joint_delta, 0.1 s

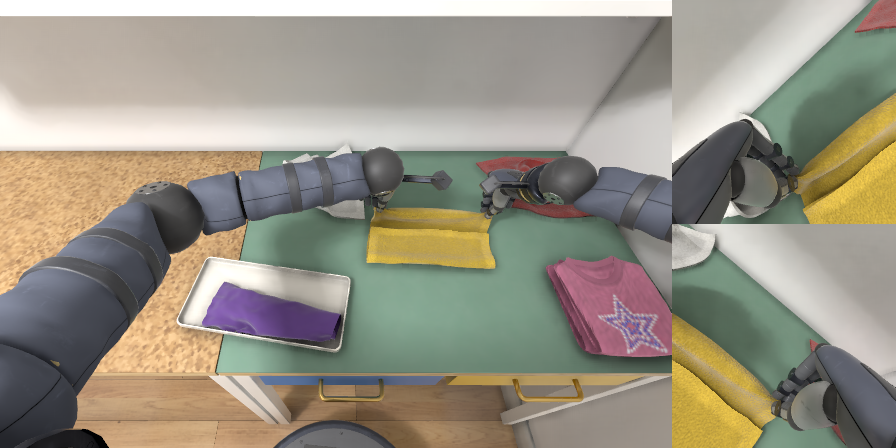R joints 80 55 -101 94 -128 43 -128, 612 -282 864, 2 0 -100, 99 11 2, 0, tips 13 37 125, 19 52 126, 4 50 126, -13 47 121, -27 49 109. L joints 67 8 -83 78 31 -75 72, 610 -50 864, 2 0 -100, -100 4 -2, 0, tips 16 -38 125, 24 -50 126, 4 -48 125, -12 -47 121, -28 -49 109. Torso joints 697. Base. Head 5 52. Camera 126 7 1402, 61 5 -79, 9 -100 0

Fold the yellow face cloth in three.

R488526505532464482526500t504525490i500485494m501494497r500500500l500500500 L496520486552475494534500t502478491i496513494m500505497r500500500l500500500 T501 B500500500
